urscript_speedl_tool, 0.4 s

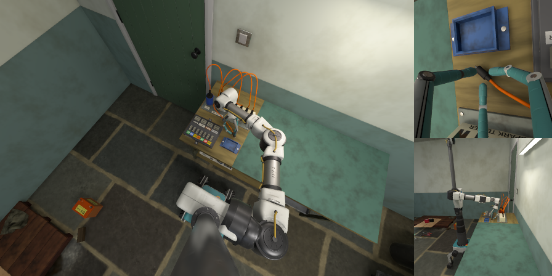R 184 1035 440, 19 89 -42, -35 46 81, 26, tips 0 -20 199, 16 10 200, -17 10 200. Base. Camera 1070, 0 93 36, 100 0 0

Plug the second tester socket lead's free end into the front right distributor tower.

speedl(in_tool([-0.002, 0.014, 0.017, 0.00, 0.00, 0.00]), a=5)
rq_move(217)
set_thumb([0.000, 0.000, 0.000])
set_index([0.000, 0.000, 0.000])
set_middle([0.000, 0.000, 0.000])
set_base([0.000, 0.000, 0.000])
